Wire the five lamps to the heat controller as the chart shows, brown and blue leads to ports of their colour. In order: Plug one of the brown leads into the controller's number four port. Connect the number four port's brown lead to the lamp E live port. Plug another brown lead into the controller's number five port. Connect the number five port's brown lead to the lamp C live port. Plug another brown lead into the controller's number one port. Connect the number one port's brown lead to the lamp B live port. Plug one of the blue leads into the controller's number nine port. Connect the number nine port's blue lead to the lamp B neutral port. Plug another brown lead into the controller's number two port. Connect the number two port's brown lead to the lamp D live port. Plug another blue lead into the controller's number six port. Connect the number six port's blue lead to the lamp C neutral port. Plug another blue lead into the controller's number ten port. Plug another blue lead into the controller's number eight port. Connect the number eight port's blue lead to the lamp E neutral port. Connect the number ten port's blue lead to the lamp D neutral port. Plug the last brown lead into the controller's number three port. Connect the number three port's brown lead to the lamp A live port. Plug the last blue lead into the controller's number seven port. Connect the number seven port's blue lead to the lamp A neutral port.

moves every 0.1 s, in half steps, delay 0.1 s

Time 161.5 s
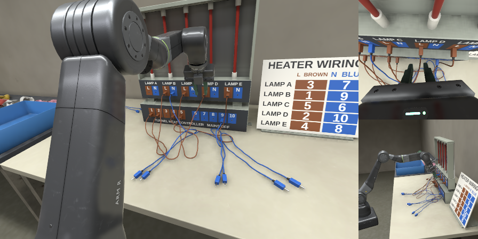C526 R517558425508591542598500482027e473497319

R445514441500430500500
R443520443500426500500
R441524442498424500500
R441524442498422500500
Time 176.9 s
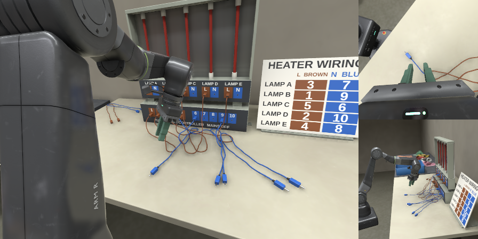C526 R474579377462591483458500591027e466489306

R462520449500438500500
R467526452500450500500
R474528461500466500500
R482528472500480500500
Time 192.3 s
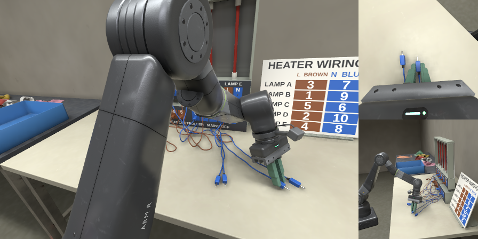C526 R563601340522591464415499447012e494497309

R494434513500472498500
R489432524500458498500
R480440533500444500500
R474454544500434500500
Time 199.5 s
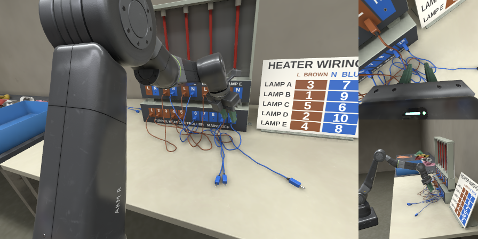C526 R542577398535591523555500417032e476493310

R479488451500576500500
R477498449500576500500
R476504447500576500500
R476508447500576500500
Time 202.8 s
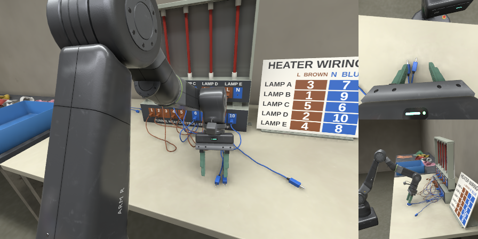C526 R518600349492591458401500517056e479494311

R517502493
R525500492
R523488495
R518476495
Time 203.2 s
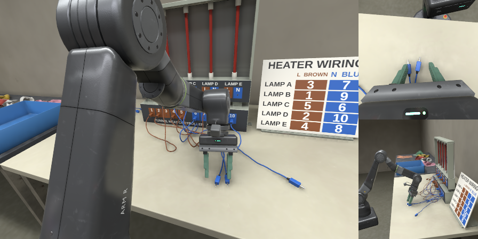C526 R521600349493591458401500517055e481495312

R518464501
R521460507
R524464511
R524470511
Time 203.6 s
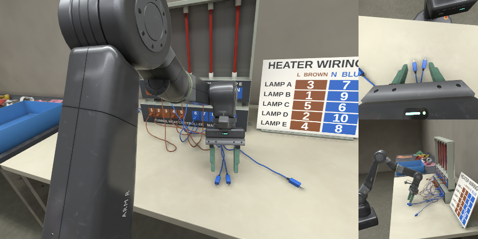C526 R527593350492591458401500517056e482494310

R517480508
R508488503
R504494499
hold
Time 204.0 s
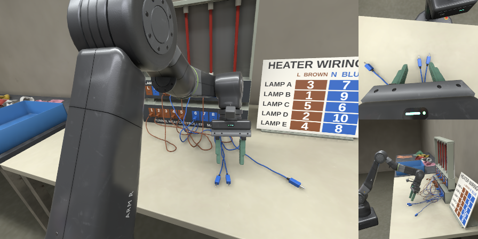C526 R530589352492590458401500517056e483495311

hold
R498498500
hold
R498498498
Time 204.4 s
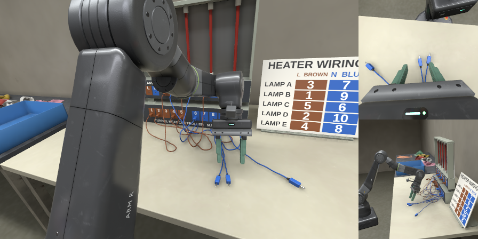C526 R531589352492591458401500517056e484495311

R497500496500500500466
R497508496500498500500
R495520495500496500500
R493536491500494500500
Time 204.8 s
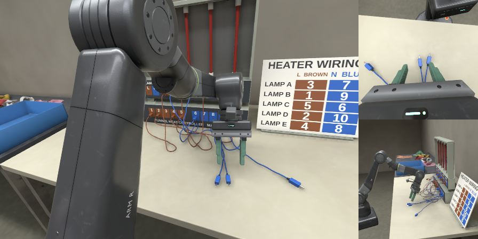C526 R530592351493590458401500516055e484496312

R493546491502492500500
R495542491
R495534491500498498500
R497522494
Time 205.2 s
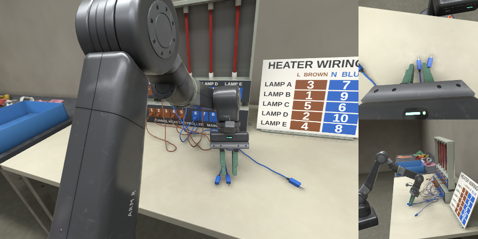C526 R529600350495591458401500512022e484497313

R497512496
hold
R500500498
R500498498500500500478
hold
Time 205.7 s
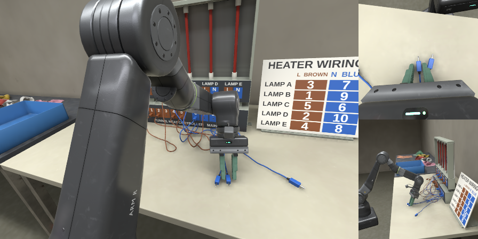C526 R529603349495590458401500512022e484498314

hold
hold
hold
hold
hold
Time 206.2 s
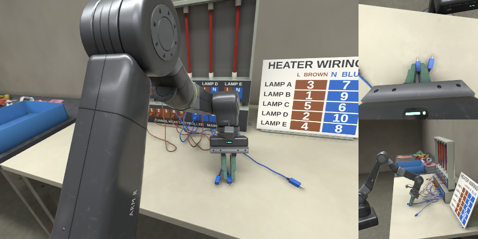C526 R529603349495590458401500512012e484497314

hold
R498488498502498500500
R498476500502496500500
R498460500500490500500
R498446502498482500500
R497438508500470500500
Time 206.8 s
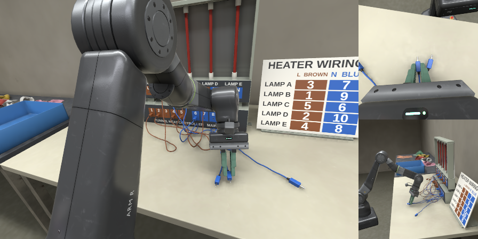C526 R529598349497591458400500508012e483496312

R496438515500456500500
R493448523500442500500
R492458529498432500500
R491466534498428498500
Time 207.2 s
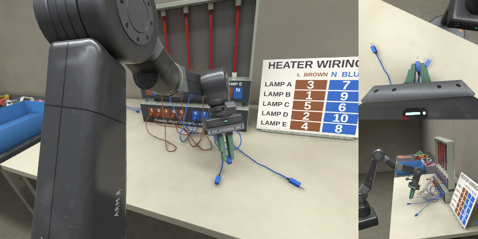C526 R529585353511591459403500475012e477491308

R489472538500426498500
R486480540502424500500
R482488545502424500500
R480492545500424500500
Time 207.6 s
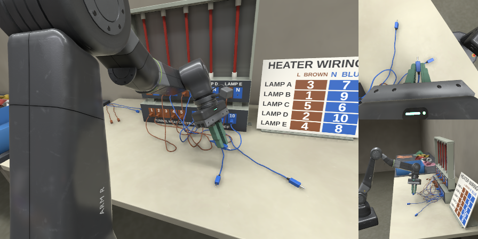C526 R526579363534590474438500421012e468488303

R480494547500426500500
R480494547500426500500
R480494545500424500500
R482496547502424500500
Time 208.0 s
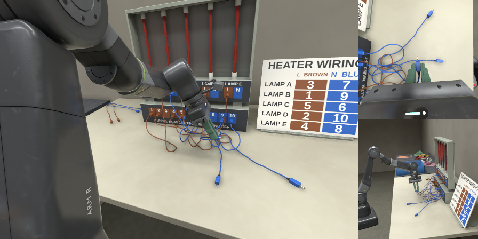C526 R522578373543590493485499401012e465486300

R484496547502424500500
R488500546502424500500
R493504548502426500500
R497508549500426500500
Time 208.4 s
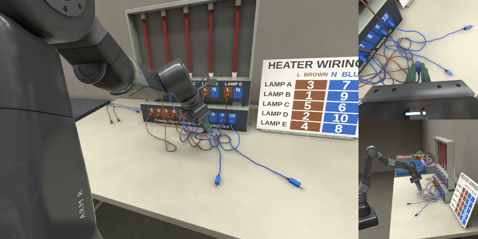C526 R519578385538590521549500413012e465484297

R501512548500428500500
R507514548502436500500
R508514545502446500500
R509512537500462500500
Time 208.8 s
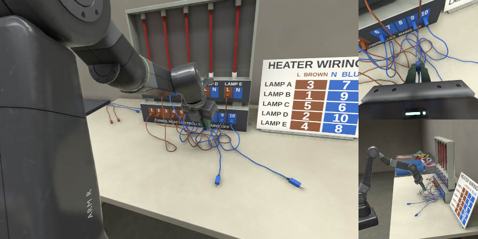C526 R519581395525590537583500444012e468486300

R508510529500476500500
R505508521502486500500
R504504514502492500500
R503500506
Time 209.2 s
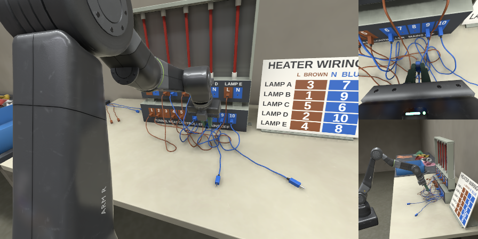C526 R521583402516590541593500463012e471489306

R500500502
hold
R498498500500498500500
hold
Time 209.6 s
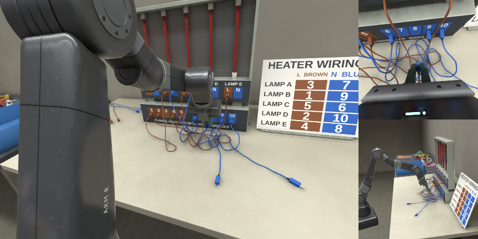C526 R522584404516590542593500464012e472490307

hold
hold
R507512519
R516524540
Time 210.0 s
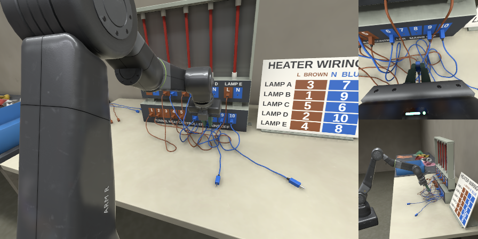C526 R522584404515590542594500465012e472490307

R519530546
R516522542
R514514540
R514508538
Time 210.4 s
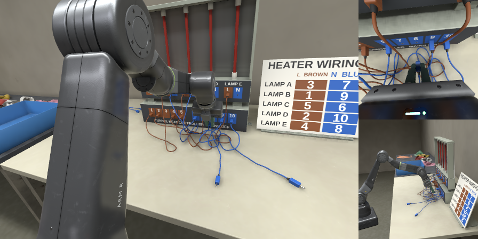C526 R526590416515590541594500465012e476498318

R513502535
R510498527500500498500
R507498521
R507498517
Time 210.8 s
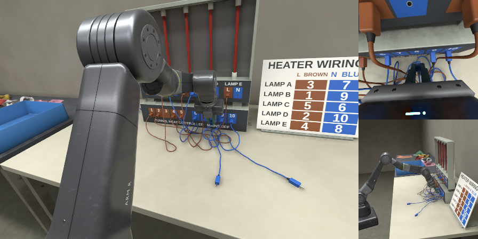C526 R528591422516590541594500465012e478502323

R506498515
R506498515
R507498519
R507498519
